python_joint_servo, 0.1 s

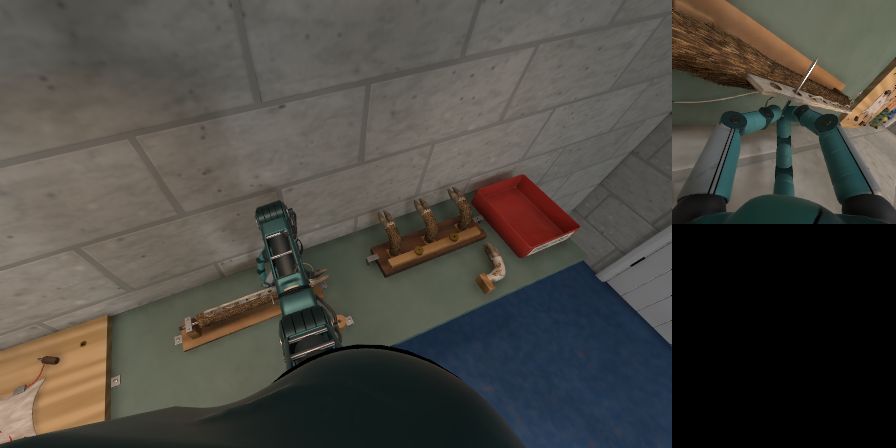R joints -37 28 72 -8 -101 -96, 397 312 99, -37 38 -85, -54 66 53, 3, tips 0 -12 153, 7 4 153, -7 4 152. Torso joints 794. Base. Head 17 54. Camera 100 22 860, 56 17 -81, 30 -96 0
arm.servo_j([-0.639, 0.482, 1.259, -0.146, -1.765, -1.667])
arm.gripper.move(0.003)
arm.move_thumb(0.000, -0.012, 0.153)
arm.move_index(0.007, 0.004, 0.153)
arm.move_middle(-0.007, 0.004, 0.152)
torso.move(0.794)
base.move(0.000, 0.000, 0.000)
head.move(0.300, 0.940)

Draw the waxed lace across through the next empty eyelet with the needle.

arm.servo_j([-0.638, 0.478, 1.265, -0.146, -1.767, -1.669])
arm.gripper.move(0.000)
arm.move_thumb(0.000, -0.008, 0.151)
arm.move_index(0.005, 0.002, 0.152)
arm.move_middle(-0.004, 0.002, 0.150)
